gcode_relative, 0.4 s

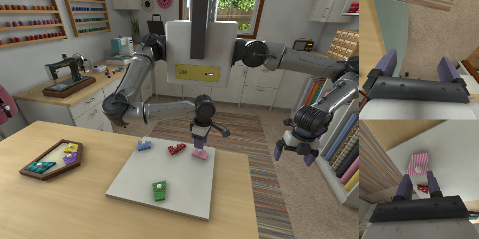R 306 67 926, 0 0 -100, 98 -19 0, 36. L 320 412 938, 0 0 -100, 0 100 0, 94. Base. Camera 873 116 1398, -82 -20 -54, -25 97 1

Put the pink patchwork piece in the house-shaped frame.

T1 G91 G1 X-0.8 Y1.2 Z-1.6
